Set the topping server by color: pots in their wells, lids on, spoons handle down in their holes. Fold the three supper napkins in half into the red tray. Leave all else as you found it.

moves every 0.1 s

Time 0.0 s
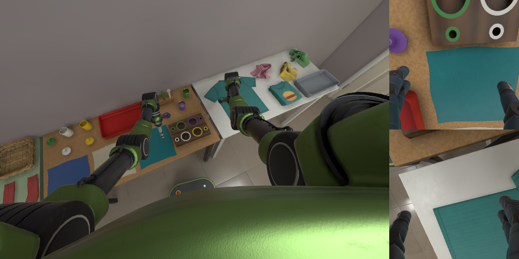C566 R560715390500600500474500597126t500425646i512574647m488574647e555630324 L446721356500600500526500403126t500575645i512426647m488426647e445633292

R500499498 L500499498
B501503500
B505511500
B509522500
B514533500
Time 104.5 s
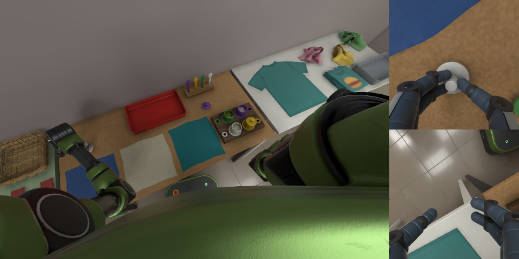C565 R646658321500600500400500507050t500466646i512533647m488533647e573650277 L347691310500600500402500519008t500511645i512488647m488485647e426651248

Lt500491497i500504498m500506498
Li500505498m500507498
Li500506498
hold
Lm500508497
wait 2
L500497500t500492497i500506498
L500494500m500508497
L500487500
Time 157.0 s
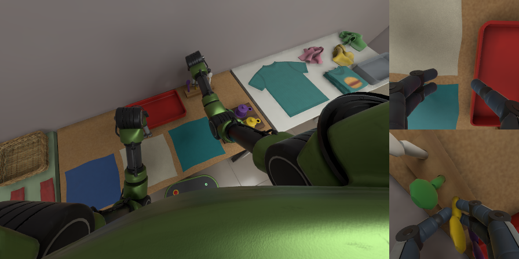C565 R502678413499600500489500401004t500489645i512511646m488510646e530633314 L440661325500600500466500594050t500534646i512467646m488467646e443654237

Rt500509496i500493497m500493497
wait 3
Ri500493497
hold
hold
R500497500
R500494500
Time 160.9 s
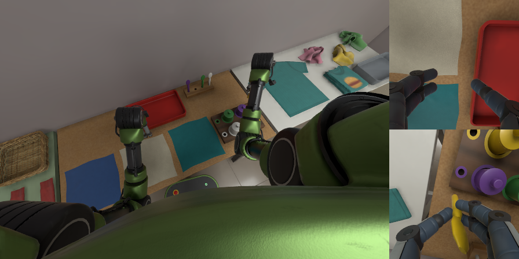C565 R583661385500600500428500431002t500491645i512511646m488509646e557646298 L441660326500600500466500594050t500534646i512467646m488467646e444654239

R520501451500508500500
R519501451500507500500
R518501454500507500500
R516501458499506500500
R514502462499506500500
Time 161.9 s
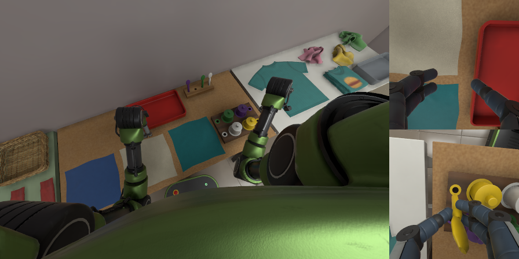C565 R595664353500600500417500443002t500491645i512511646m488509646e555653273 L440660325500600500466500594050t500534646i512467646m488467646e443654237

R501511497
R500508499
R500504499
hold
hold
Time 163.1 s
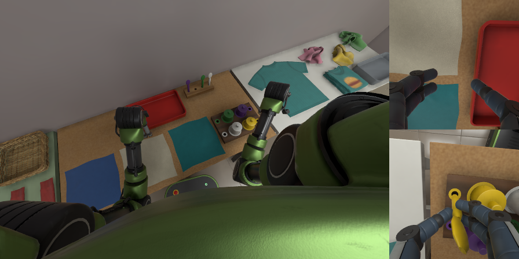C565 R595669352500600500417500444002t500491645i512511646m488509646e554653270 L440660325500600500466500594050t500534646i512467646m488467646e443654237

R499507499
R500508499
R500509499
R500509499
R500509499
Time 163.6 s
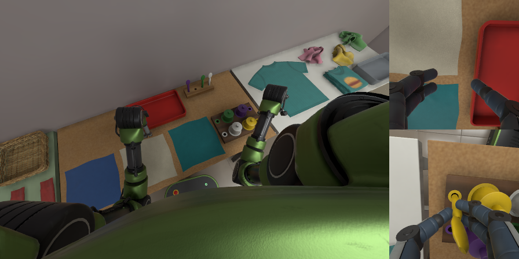C565 R595673352500600500417500444002t500491645i512511646m488509646e553654269 L440661325500600500466500594050t500534646i512467646m488467646e443654237

R500509499
R500509499
R499508499
R499507499
R499505499
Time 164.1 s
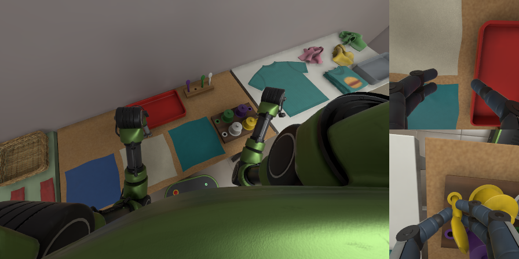C565 R595677352500600500417500444002t500491644i512511646m488509646e553654267 L440660325500600500466500594050t500534646i512467646m488467646e443654237

R500503499
hold
hold
R500501499
R500500499
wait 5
Rt500506498i500492497
hold
hold
R500499499
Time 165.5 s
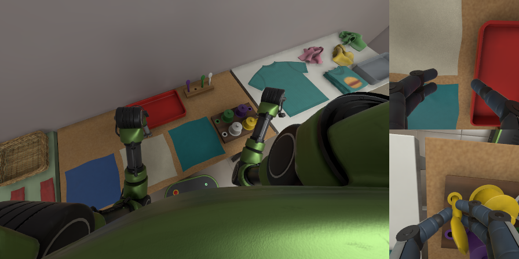C565 R595677352500600500417500444002t500491645i512510646m488509646e553654267 L440661325500600500466500594050t500534646i512467646m488467646e443654238

Rt500505498i500494498m500496499
Rt500502499i500498499m500499499
Rt500499500i500501500m500501500
Rt500498500i500502500m500502500
Rt500497500i500503500m500503500
Rt500496500i500504500m500505500
Rt500488500i500513500m500514500
Rt500488500i500515500m500515500
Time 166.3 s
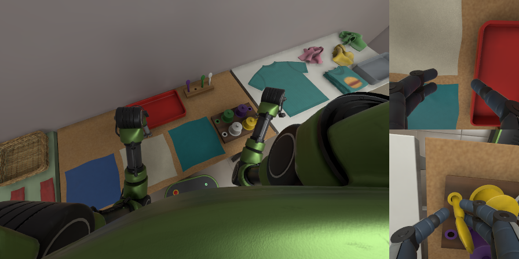C565 R595677352500600500417500444019t500482645i512519646m488518646e553654267 L440660325500600500466500594050t500534646i512467646m488467646e443654237

Ri500513500m500514500
Rt500496501i500503501m500505501
Rt500498501i500498501m500500501
Rm500497501
hold
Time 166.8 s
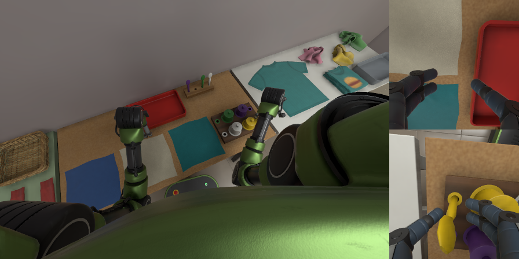C565 R595677352500600500417500444033t500475646i512525647m488525647e553654267 L440660325500600500466500594050t500534646i512467646m488467646e443654237

hold
hold
R501497500t500496500i500503500m500504500
R502495501m500504500
R503492501t500494500i500506500m500507500
R503491501
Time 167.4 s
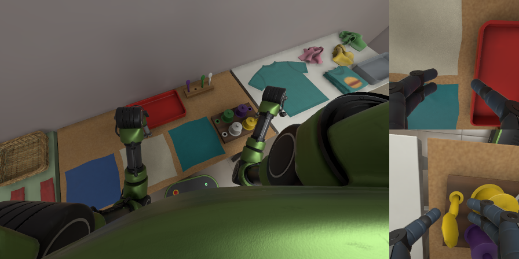C565 R596676352500600500417500444039t500471646i512527647m488528647e553654268 L440660325500600500466500594050t500534646i512467646m488467646e443654237

R502491500
R501490500
R500484499
R500477499
R500467499
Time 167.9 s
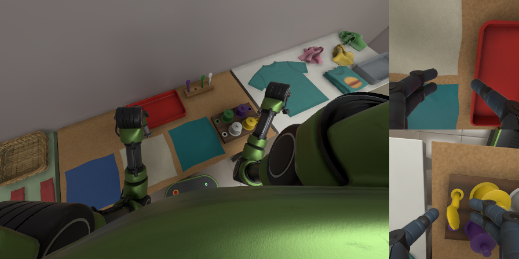C565 R596669353500600500417500444045t500468646i512530647m488531647e554653271 L440660325500600500466500594050t500534646i512467646m488467646e443654237

R498461500
R492457506500497500500
R484459514500494500500
R473470525500489500500
R464484533500486500500m500499500
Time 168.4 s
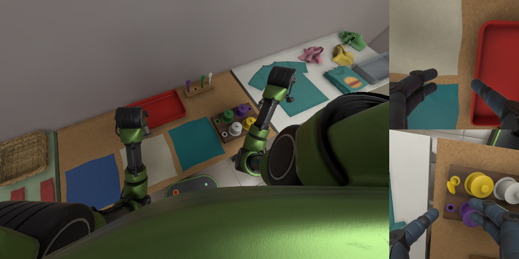C565 R591654358501600500422501437045t500468646i512530647m488531647e557651281 L440660325500600500466500594050t500534646i512467646m488467646e443654238

R458494538500483500500
R457498540500483500500
R456499541500483501500
R456499541500483501500
R456499541501482501500
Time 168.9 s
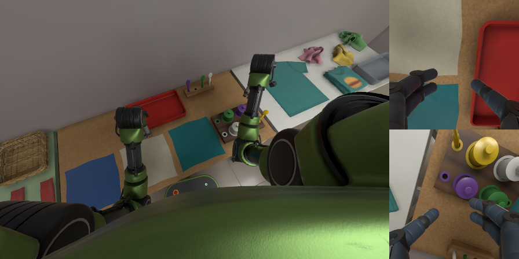C565 R572653376500600499440500420045t500468646i512530647m488531647e554648292 L440660325500600500466500594050t500534646i512467646m488467646e443654237

R456499540501482500500
R457499540501484500500
R457499540501485500500t500501500i500499500m500499500
R457499541501487501500
R456499541501488501500
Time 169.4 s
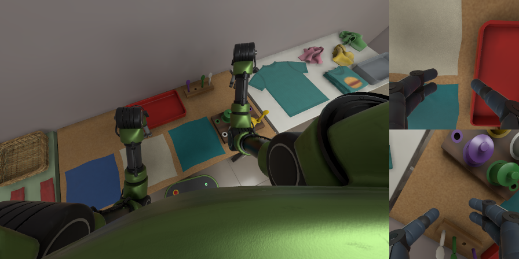C565 R554653394501600500460500408044t500469646i512530647m488530647e549643303 L440660325500600500466500594050t500534646i512467646m488467646e443654237

R456499541501489501500
R456500540500490500500
R456500540500490500500
R457500540501490500500
R461501537501491501500
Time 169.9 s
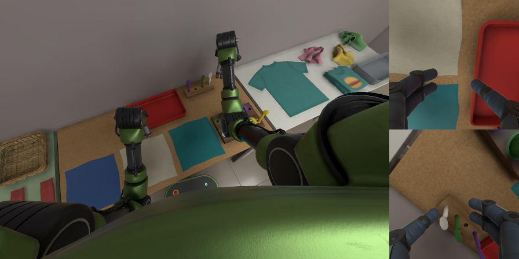C565 R535654412501600499475499403043t500469646i512530647m488530647e542635316 L440661325500600500466500594050t500534646i512467646m488467646e443654237

R465503532501492501500
R473507525
R479511518501497500500
R487512511
R492509506
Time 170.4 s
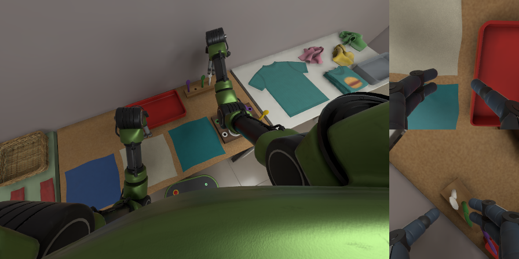C565 R525658421500600499481499402043t500469646i512530647m488530647e538628323 L440660325500600500466500594050t500534646i512467646m488467646e443654237

R497505503
hold
hold
R500499499
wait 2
R500504499t500501500i500499500m500499500
R500509499
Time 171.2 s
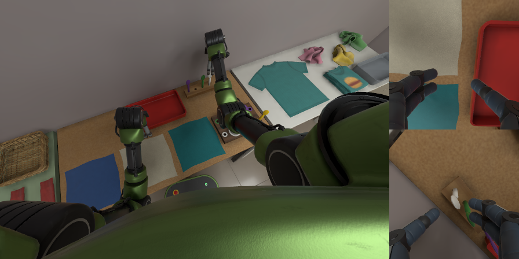C565 R525659422500600500481500402043t500469646i512530647m488530647e537628323 L440660325500600500466500594050t500534646i512467646m488467646e443654237

R500517499t500505499i500496499m500496499
R501522499t500501500i500499500m500499500
R501527499t500504499i500496499m500496499
R501528500t500502500i500498500m500498500
R500528500t500503499
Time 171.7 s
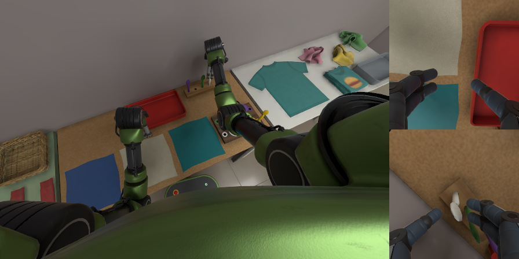C565 R525667422500600500481500402037t500473645i512527646m488527646e538629321 L440660325500600500466500594050t500534646i512467646m488467646e443654237

R500527499t500502500i500498500m500498500
R500523499t500502500
R500517499t500500501
R500510499t500502500i500497500m500498500
Rt500500501i500499500m500499500
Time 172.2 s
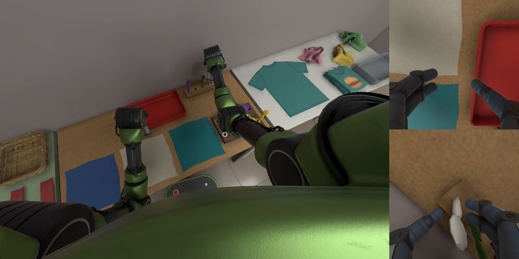C565 R525678422500600500481500402032t500475645i512524646m488524646e538630320 L440660325500600500466500594050t500534646i512467646m488467646e443654237

hold
Rt500504500i500497500m500497500
Rt500506499i500496500m500496500
Ri500496500m500496500
Rt500505500i500496500m500496500
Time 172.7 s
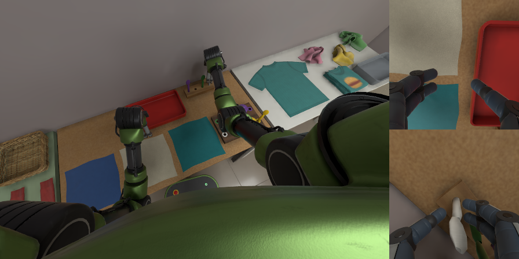C565 R525678422500600500481500402023t500480645i512520646m488521646e538630320 L440660325500600500466500594050t500534646i512467646m488467646e443654237

Rt500504500i500496500m500496500
Rt500504500i500496500m500496500
Rt500505500i500496500m500496500
Ri500496500m500496500
Rt500504500i500496500m500496500
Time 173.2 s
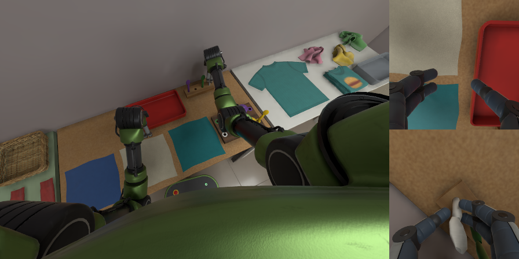C565 R525678422500600500481500402011t500487645i512515646m488515646e538630320 L440660325500600500466500594050t500534646i512467646m488467646e443654237

Rt500504500i500495500m500496500
Rt500504500i500495500m500496500
Rt500502500i500495500m500495500
Rt500501500i500499500m500499500
Rt500504498i500498499m500497499
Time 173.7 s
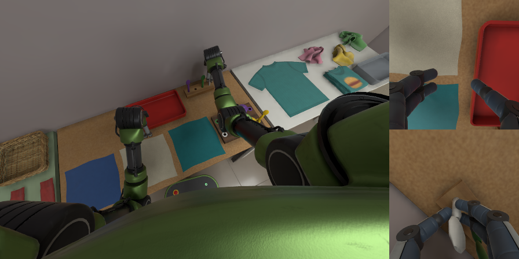C565 R525678422500600500481500402005t500489646i512510647m488512647e538630320 L440660325500600500466500594050t500534646i512467646m488467646e443654237

Rt500508496i500496497m500495497
Rt500510495i500493497m500493497
hold
Rm500493497
Rt500508497i500495498m500492497
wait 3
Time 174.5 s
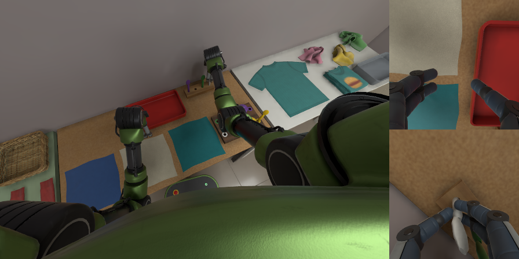C565 R525678422500600500481500402002t500491644i512509646m488512646e538630320 L440660325500600500466500594050t500534646i512467646m488467646e443654237

R500497499
R500494499
R500489499
R500485499
R500480499
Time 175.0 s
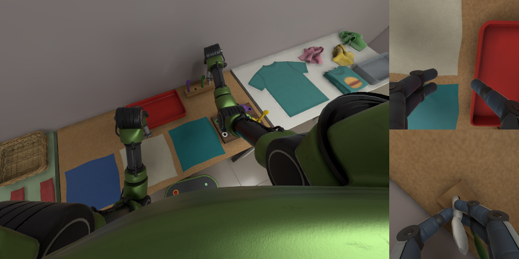C565 R525675422500600500481500402002t500491645i512509646m488512646e538630320 L440660325500600500466500594050t500534646i512467646m488467646e443654237

R500475499
R500468498
R501464496
R503467484
R505475471500501501500
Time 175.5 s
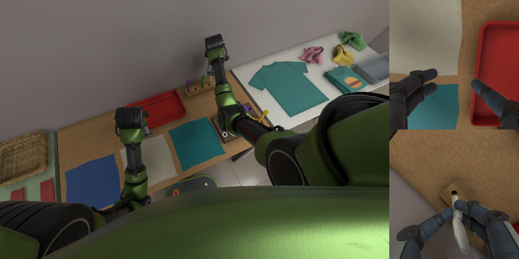C565 R526662420500600500480500402002t500491645i512509646m488512646e538630321 L440661325500600500466500594050t500534646i512467646m488467646e443654237

R506486458500502501500
R506495452500503500500
R504500449500504500500
R501503449500505500500
R498503449499506500500
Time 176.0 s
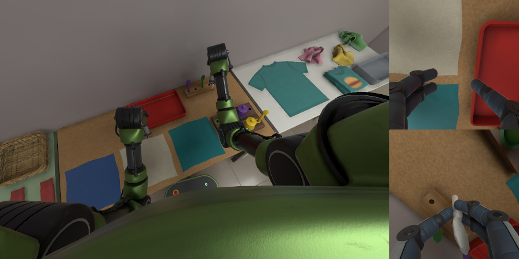C565 R527660402500600501476501403002t500491645i512509646m488512646e540640307 L440660325500600500466500594050t500534646i512467646m488467646e443654237

R496504448499507500500
R495504448499508500500
R495504448499508500500
R495503449499508500500
R496503449499507500500
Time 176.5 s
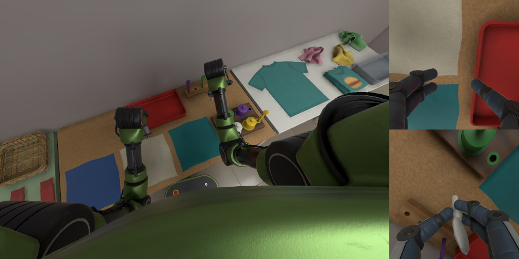C565 R525662378499600501465501406002t500491645i512509646m488512646e541648291 L440660325500600500466500594050t500534646i512467646m488467646e443654237

R500504449499507500500
R505504450499507500500
R512503451499508500500
R518503453500508500500
R521503454500507500500
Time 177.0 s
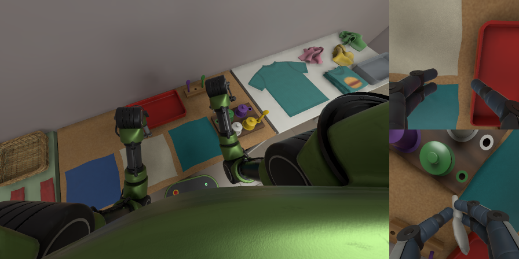C565 R529663358499600501454501411002t500491645i512509646m488512646e545653274 L440661325500600500466500594050t500534646i512467646m488467646e443654237

R523503454499507500500
R524503454499507500500
R524503455499507500500
R522503458500507500500
R519503462500506499500
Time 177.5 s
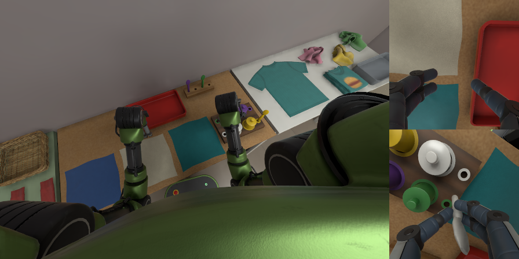C565 R539665339499600501446500416002t500491645i512509646m488512646e551654256 L440661325500600500466500594050t500534646i512467646m488467646e443654238

R516504467500505499500
R514505473499504500500
R510509481499503500500
R506511488
R503511494t500507497m500491496
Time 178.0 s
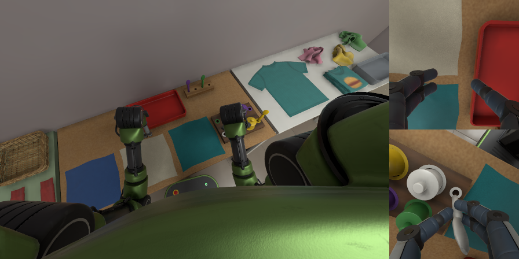C565 R543668331499600500442500419002t500491645i512509646m488512646e555653243 L440661325500600500466500594050t500534646i512467646m488467646e443654238

R501508497
hold
hold
R500500499
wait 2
R500500498t500504499i500498500m500494498
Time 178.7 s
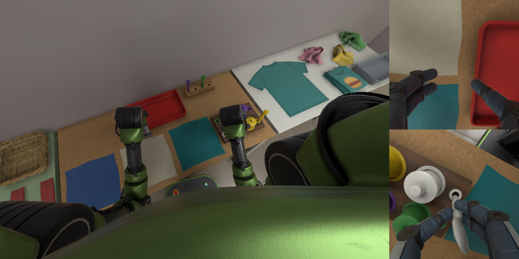C565 R544670330500600500442500419002t500491645i512509646m488511646e555652241 L440661325500600500466500594050t500534646i512467646m488467646e443654238

hold
R500501497i500498499
R501502498t500505498
R501504498
R500505499
